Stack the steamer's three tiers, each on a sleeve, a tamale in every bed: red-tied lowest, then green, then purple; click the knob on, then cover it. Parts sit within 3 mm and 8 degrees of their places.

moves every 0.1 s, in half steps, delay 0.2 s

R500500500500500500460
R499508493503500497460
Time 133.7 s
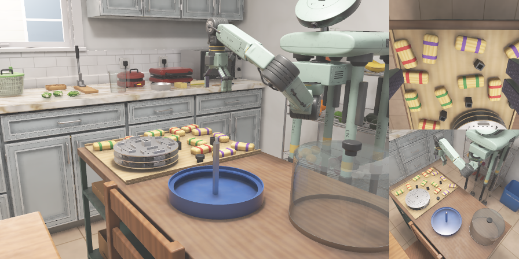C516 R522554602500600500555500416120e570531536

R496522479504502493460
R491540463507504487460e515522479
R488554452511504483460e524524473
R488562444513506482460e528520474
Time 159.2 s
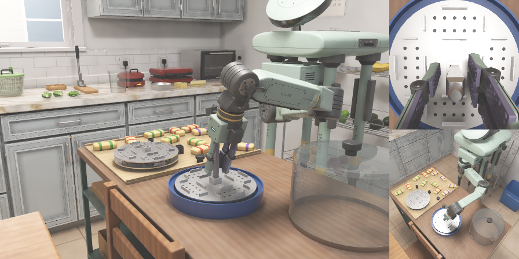C516 R515582466482595527584500555036e596549501

R499398504500496500500
R497404520499488499500
R495420537497480497518
R495456551496470496500
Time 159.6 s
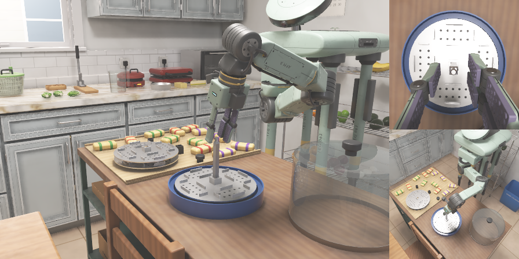C516 R515561467481595527582500557036e591538504

R493494561496464496500
R493520564496462496500
R493530564497464494500e548506508
R492532562497464494500e537516503
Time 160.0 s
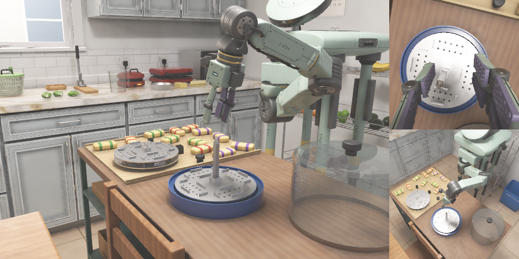C516 R514553478479596518567500574054e597530509

R492534562497462494500e530520498
R493532564497462494500e523514500
R493530564499464493500e514516497
R493532564499462493500e508506500
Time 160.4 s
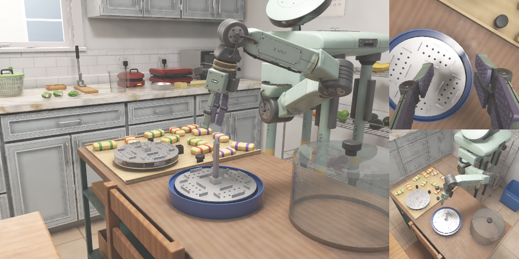C516 R512560492480597509544501590054e605532510

R493532564500462494500e504504499
R495532565500462494500e497504497
R493532564501462493500e487512490
R492532562501462493500e482510490
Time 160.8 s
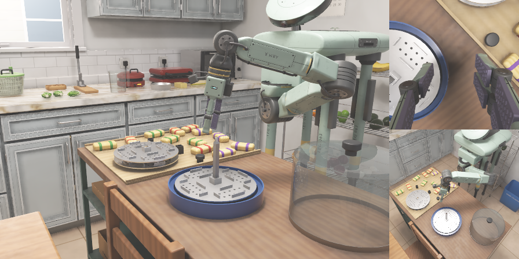C516 R511567506483598503518500598054e608533510

R492532565501462493500e479498496
R493530564501464493500e474502492
R495530565503462491500e469504489
R493532564503462491500e465512485
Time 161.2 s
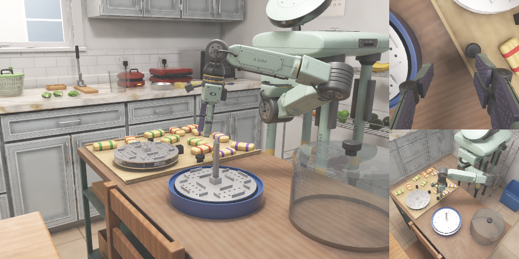C516 R509574520488599498490500599054e604534509

R493532567504462493500e460506489
R492532565503462494500e462500493
R493532564503462494500e456506490
R493530564504462493500e456502493
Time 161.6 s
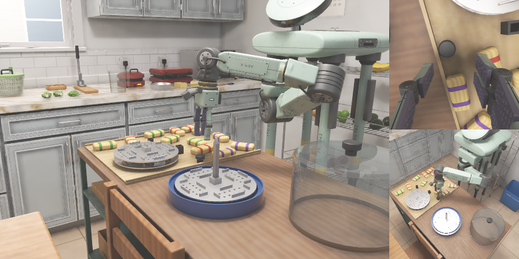C516 R508581534494600497462500593054e597535506

R493530561506464494500e455504495
R496524550504472496500e459518490
R496516535503480497500e469516492
R499508518501488499500
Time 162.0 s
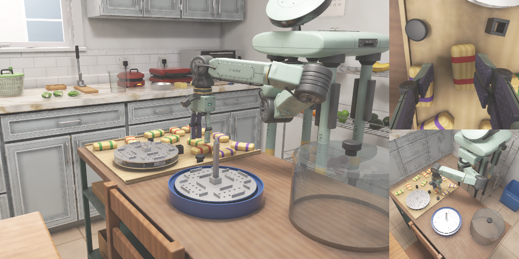C516 R506587547499600499439500579054e587535505

hold
hold
hold
R499518499
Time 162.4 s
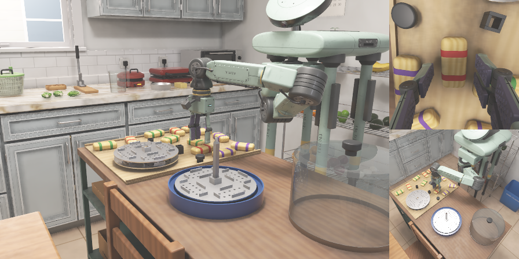C516 R506589550500600499433500575054e583537504

R499536499
R499542499
R499534499501502501500
R500518500
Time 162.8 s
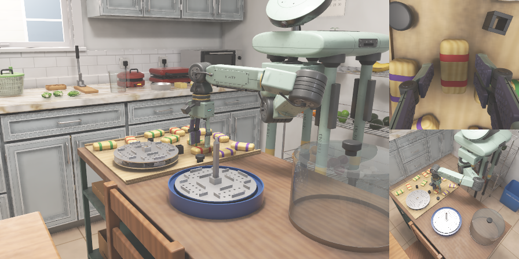C516 R506594550500600499434500575054e583539504

R500506500500500500500
hold
R500500500500500500481
hold
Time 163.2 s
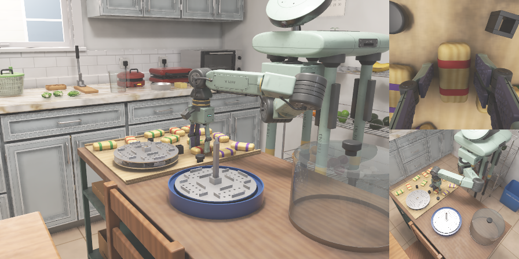C516 R506598550500600500434500575054e583541503

hold
hold
hold
hold
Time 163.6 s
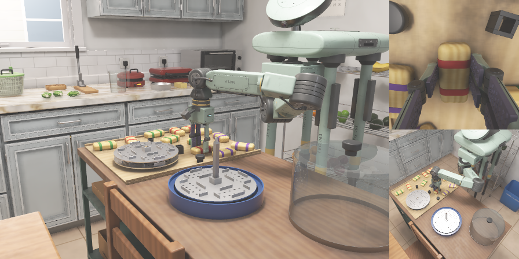C516 R506598550500600500434500575040e583541503

hold
hold
R500478500
R500454497
R500440477
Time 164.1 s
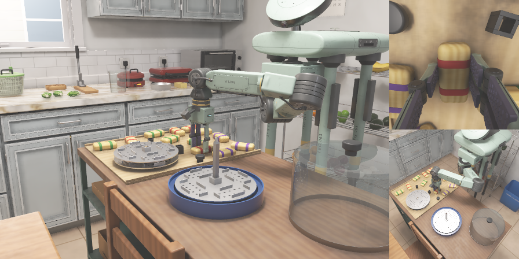C516 R506597550500600500434500575040e583541503

R498442456500502500500
R497462426500504500500
R496482404500506500500
R496496393500506500500
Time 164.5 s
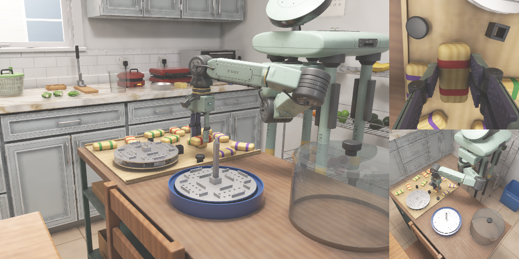C516 R506587545499600500435500576040e586538504

R496498393499506499500
R496500393499508499500
R496500390497508500500
R495500388497506500500e506502500
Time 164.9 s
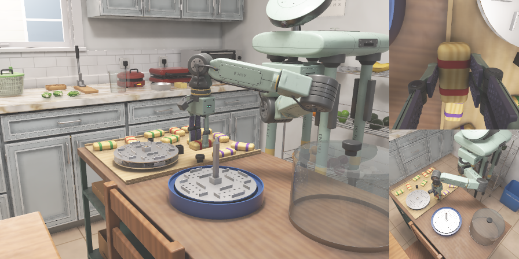C516 R505584521500600501439499579040e591542503

R495500391497506500500e501486504
R496498390497506500500e494490503
R495498394499506501500
R495500417499506501500
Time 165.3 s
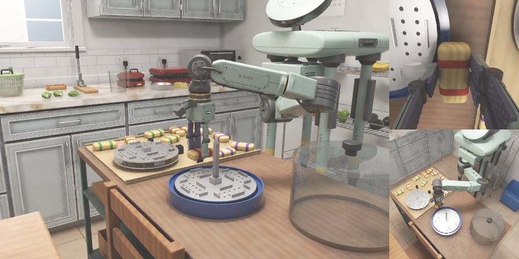C516 R504584497500600501443500582040e592543503

R497500441497504500500
R498500467
hold
hold
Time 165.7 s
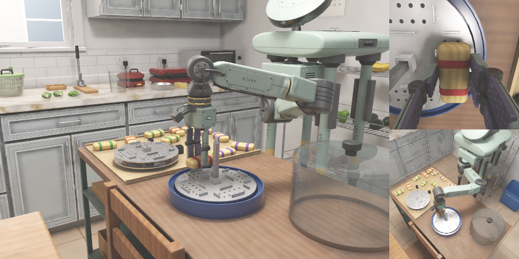C516 R504584482500600501445499584040e589544502

hold
R500512500
R500524500500502500500
R499528499
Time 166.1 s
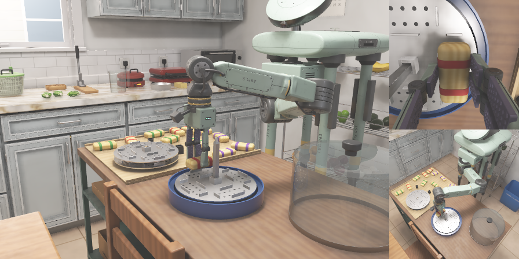C516 R503584481500600500445500584040e589544502

R499524499
R499512501
R501504501500500500510
R501500501500500500508
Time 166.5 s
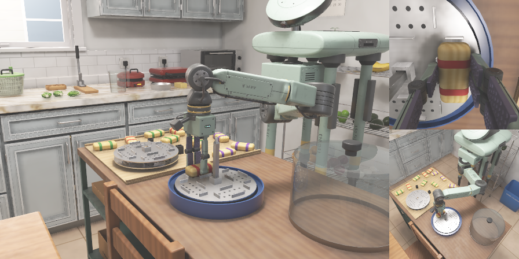C516 R503590480500600500446500584040e589546501

R500500500
hold
hold
hold
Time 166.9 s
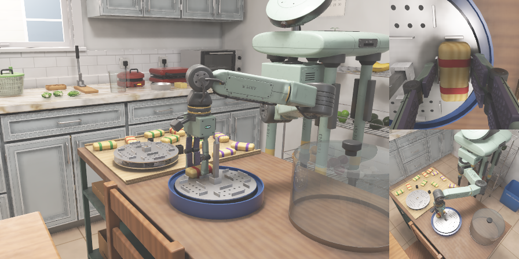C516 R503590481500600500446500584048e590547501

R499478501
R496456507500498500500
R482452527500488500500
R464462551500478500506
R451482573500470500500
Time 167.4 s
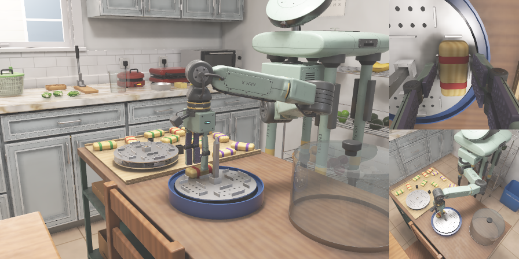C516 R503585481500600500446500584048e589544502

R443496587500466500500
R439504591500464500500
R437504590500464500500
R439504591501462501500
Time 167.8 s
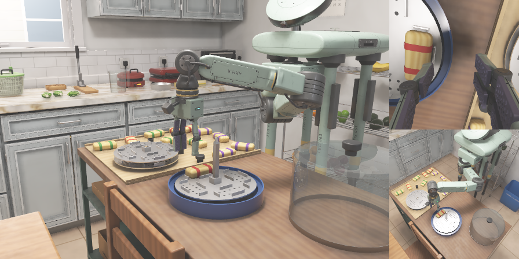C516 R493580496500600500430500571054e581539503

R441504588501462501500
R439506591501464501500
R437504590500464500500e428502513
R439504591500462500500e422516513
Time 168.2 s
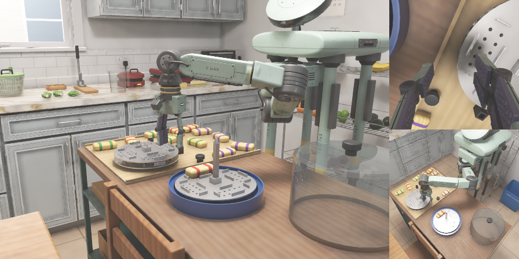C516 R482581512500600500415500552054e569534506

R440506590501462501500
R440504590501464501500
R439502588500464500500e424502532
R439504588500464500500e417518533
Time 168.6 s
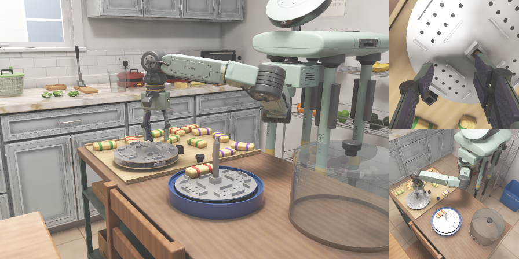C516 R467583534500600500403500524054e553535510

R440506587501464501500e424510540
R440504590501464501500e428498550
R441502588499464501500e431494556
R441504588499464501500
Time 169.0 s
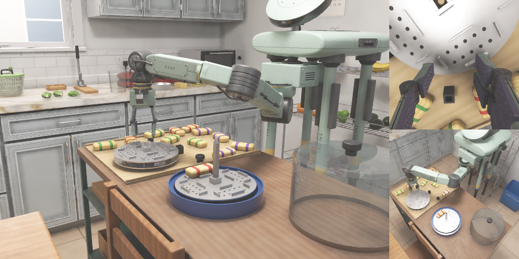C516 R453583554501600500400501497054e535536519

R443510584501466501500
R461522557501476501500
R480532531501488501500
R492524511
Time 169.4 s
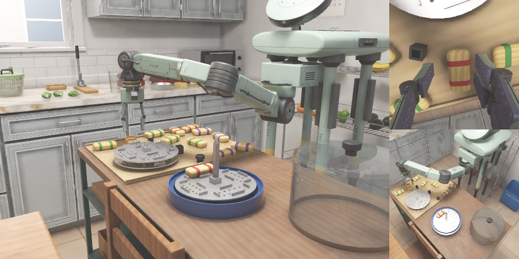C516 R441585573501600500404501471054e520535532

R497508503
hold
hold
hold
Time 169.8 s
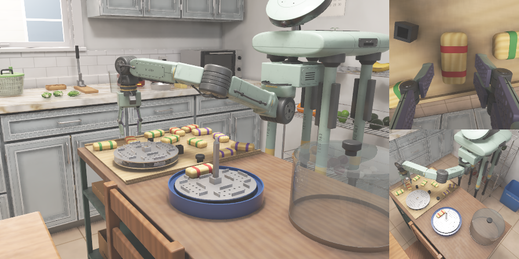C516 R438589577500600500406500465054e517537534

R501518499
R500536497500498500500
R500542497
R500536500
